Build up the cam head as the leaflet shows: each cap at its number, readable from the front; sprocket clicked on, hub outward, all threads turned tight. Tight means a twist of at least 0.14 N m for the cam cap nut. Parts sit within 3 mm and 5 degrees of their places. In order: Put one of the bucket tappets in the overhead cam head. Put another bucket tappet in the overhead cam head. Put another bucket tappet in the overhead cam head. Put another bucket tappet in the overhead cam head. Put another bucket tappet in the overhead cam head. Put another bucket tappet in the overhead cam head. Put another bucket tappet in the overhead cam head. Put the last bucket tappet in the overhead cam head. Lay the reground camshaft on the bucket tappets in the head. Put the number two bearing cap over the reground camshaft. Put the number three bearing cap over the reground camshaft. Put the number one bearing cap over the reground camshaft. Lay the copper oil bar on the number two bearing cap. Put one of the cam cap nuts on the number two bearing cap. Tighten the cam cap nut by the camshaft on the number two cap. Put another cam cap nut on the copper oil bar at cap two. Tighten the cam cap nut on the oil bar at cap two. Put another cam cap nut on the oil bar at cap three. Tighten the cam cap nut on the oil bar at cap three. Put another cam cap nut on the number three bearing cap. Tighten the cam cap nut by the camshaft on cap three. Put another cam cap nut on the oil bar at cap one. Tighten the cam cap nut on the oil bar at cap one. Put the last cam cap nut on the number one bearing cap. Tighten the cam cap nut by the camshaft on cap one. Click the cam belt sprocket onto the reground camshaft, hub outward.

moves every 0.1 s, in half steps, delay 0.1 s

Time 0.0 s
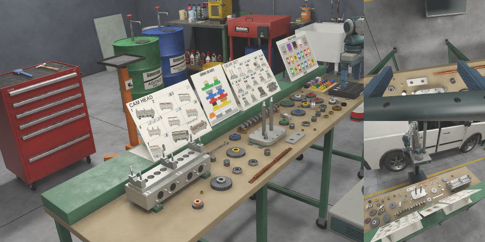C524 R661634620500600501426500433110e678575533

hold
R496494502
R487486505500500500491
R464506514
R435546525500502500492
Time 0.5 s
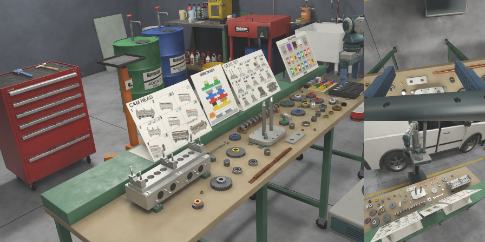C524 R658634621500600501426500433101e674574534

R412580533500504500500
R406590536500504500492
R410592535
R410592537500502500492
